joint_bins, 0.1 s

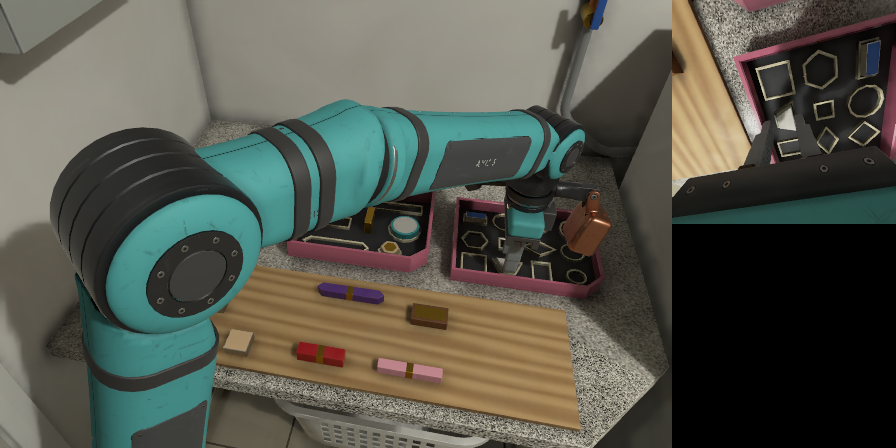R joints 45 10 101 0 69 51, 547 -481 44, 0 0 -100, 99 -10 0, 30. Camera -86 -274 678, 73 10 -68, 11 -99 -2

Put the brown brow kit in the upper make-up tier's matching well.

128 122 135 128 127 128 69
